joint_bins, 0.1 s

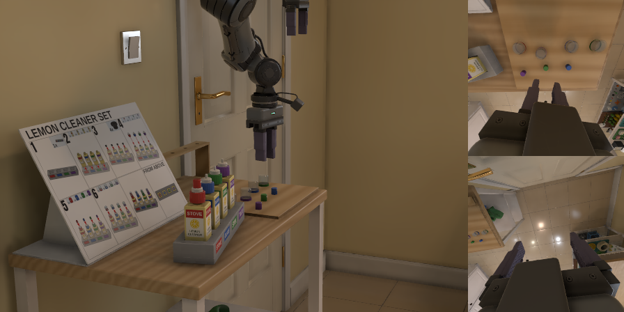R joints -38 111 22 127 -66 3 138, 348 -394 410, 0 0 -100, 0 -100 0, 94. L joints 32 49 -89 113 -56 -49 126, 212 200 129, 0 0 -100, -21 -98 0, 29. Torso joints 760. Base. Camera -477 1834 505, 42 -88 -21, -90 -43 -1

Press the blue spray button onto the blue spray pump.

128 128 128 128 128 128 128 255 127 116 126 116 131 126 120 78 128 128 128 128
